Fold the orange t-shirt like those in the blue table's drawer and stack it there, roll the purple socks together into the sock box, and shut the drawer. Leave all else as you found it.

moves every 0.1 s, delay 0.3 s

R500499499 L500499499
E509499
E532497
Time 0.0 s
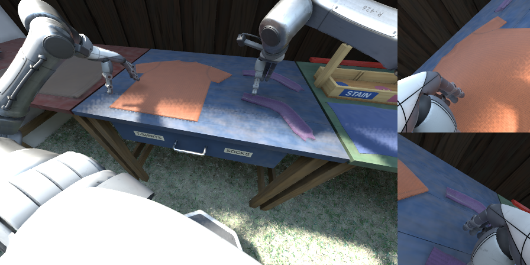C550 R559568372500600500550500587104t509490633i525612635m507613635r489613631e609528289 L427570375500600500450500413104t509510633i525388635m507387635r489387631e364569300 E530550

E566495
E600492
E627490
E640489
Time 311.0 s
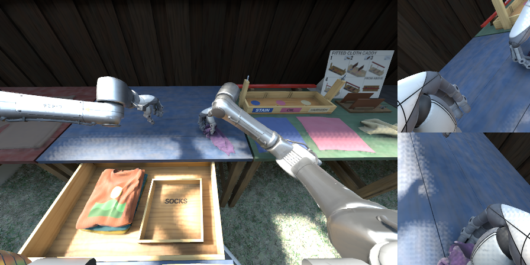C545 R513619374509598482435519574039t514523634i525577635m506577635r488578631e589601316 L452598373504599510463511407035t514475635i525424636m506424635r488423632e368529297 E500545

R498499502494500495500t501504500i500495500m500495500
R498499502494500495500t501504500i500496500m500496500r500496500
R498498502495500495500
R498498501495501496500t501504500i500496500m500496500r500497500
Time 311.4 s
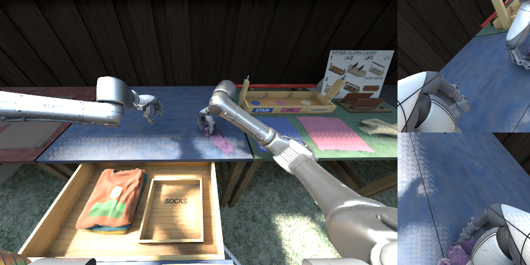C545 R512619375513597477436526573032t514526634i525574635m506574635r489574632e586598318 L452598373504599510464511407035t514475635i525424636m506424635r488423632e368529297 E500545

R499499501496501497500i500495500m500495500r500495500
R499500501498501498500t501504500i500495500m500495500r500495500
R499499501499501498500t501504500i500496500
R499500501499501499500
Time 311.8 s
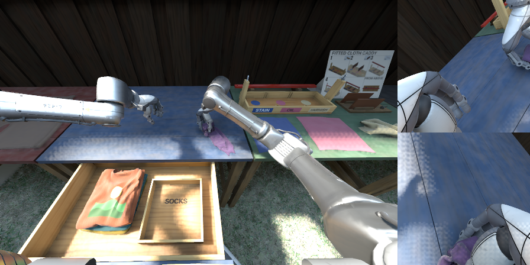C545 R512619376519593469439536571024t515529634i525570635m506569635r489570632e582594322 L452598373504599510464511407035t514475635i525424636m506424635r488423632e368529297 E500545

R499500500499501499500t501504500
Rt500501500i500498500m500499500r500498500
R501499499500500500500t500505499i499496499m500497499r500495500
Rt500502500i499500500m500499500r500501500
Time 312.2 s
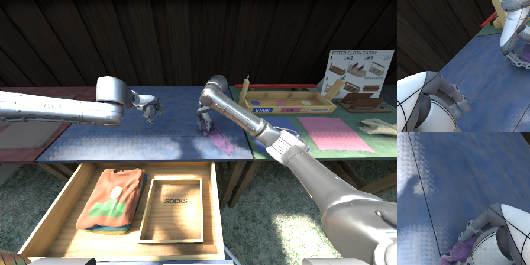C545 R511619377521592466441540570015t516534634i525564636m506565635r489565632e579593323 L452598373504599510464511407035t514475635i525424636m506424635r488423632e368529297 E500545

Rt500504499i500498499m500499499r500499500
Rt500501500i500502500m500501500r500503500
hold
Rt500501501i500502501
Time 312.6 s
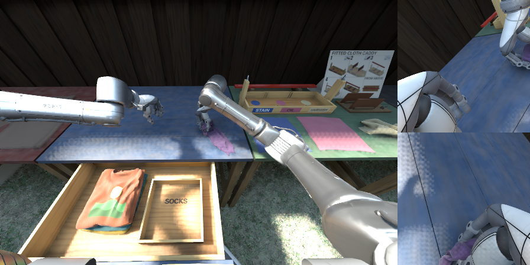C545 R511619377522591465442541570011t516536634i525562635m506563635r489562632e579592324 L452598373504599510464511407035t514475635i525424636m506424635r488423632e368529297 E500545

Ri500501500
hold
Ri500499500
Rt501504499i500497500m500498500r500497500
R500498500499501499500t501505499i500499500m500499500r500495500
R500497501499502500500t500502499i500498499r500497500
R498496503502504502500t501505500i500496500m500497500r500497500
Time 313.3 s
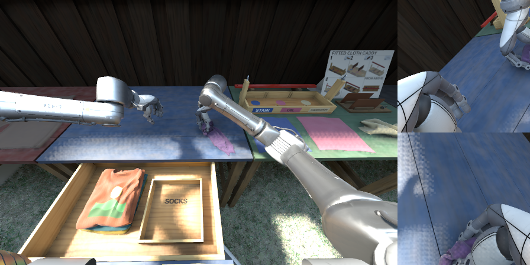C545 R511619377522591465442540570012t516537635i525565636m506564635r489565632e579592324 L452598373504599510464511407035t514475635i525424636m506424635r488423632e368529297 E500545

R498495505505505504500t501505500i500495500m500495500r500495500
R497494506509505506500i500495500m500495500r500494500
R497494506511505507500t501508499i500492499m500494499r500494499
R496494506513506509500t501504499m500493499r500494499
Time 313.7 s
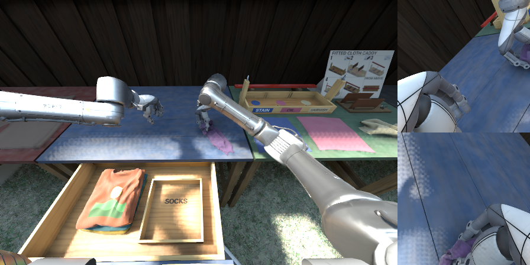C545 R510619378520591465444540572009t516538635i525563636m506564635r489561632e578592324 L452598373504599510464511407035t514475635i525424636m506424635r488423632e368529297 E500545

R497492505514506510500i499492499m500493499
R499492502516505510500m500492499
R501492499517503510500t501507498i499496498m500494498
R503493496517502510500t502513497i499494498m499496498
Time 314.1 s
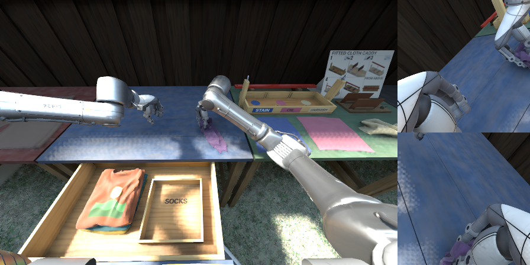C545 R508616382507598480447521582006t516538636i526559637m507559637r488553631e581596321 L452598373504599510463511408035t514475635i525424636m506424635r488423632e368529297 E500545

R504494494516501510500t502518495i498492497m499495497
R505495491515501509500t503521494i498492497m499494497
R506496490515501509500t503521494
R507497488515501509500t503521494
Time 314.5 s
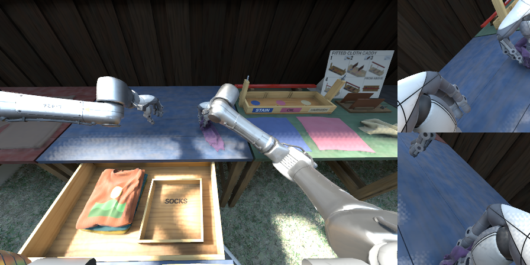C545 R507614383494600500449497586005t516536636i525555636m507557637r488552631e587604314 L452598373504599510463511408035t514475635i525424636m506424635r488423632e368529297 E500545

R508499487515501509500t503521494i498492497
R508500487515501509500t503521494
R508502488514501509500t503521494
R507505489513500508500t503521494
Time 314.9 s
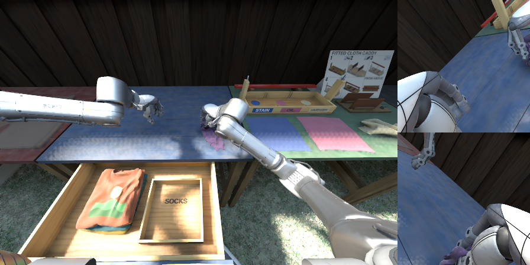C545 R509612380481596522453472583003t516537636i525555636m506557637r489552631e593614304 L452598373504599510463511408035t514475635i525424636m506424635r488423632e368529297 E500545

R507507489513500508500t503521494
R506508489512501507500t503521494
R505508490511501506500t503521494m500493497
R504509492509501505500t503521494i498491497
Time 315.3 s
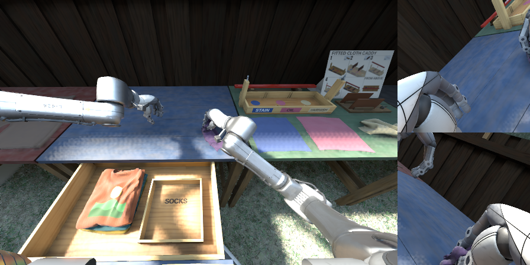C545 R511612376471587541458450576003t516537636i525555636m506557637r489552631e596625289 L452598373504599510463511408035t514475635i525424636m506424635r488423632e368529297 E500545

R504508494507500504500t503521494
Rt503521494m499492496
R501501499501500501500t503521494
Rt503521494
